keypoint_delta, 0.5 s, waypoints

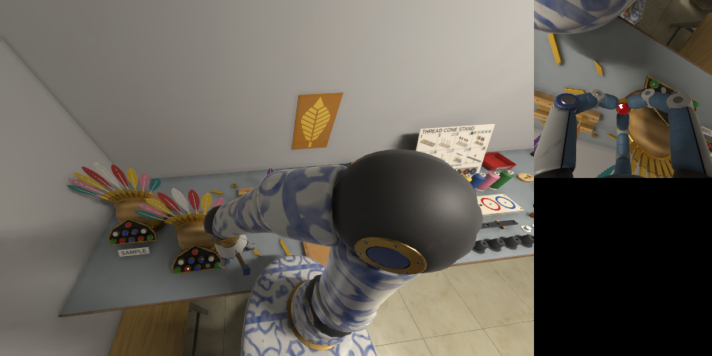R -105 605 218, -2 99 11, -100 -1 -5, 16, tips 0 -16 132, 14 8 132, -14 8 132. Base. Camera 1608, 0 74 67, 100 0 0

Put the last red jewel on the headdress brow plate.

R411571416462458609493447620t500504497i492496496m508496495 B500500500
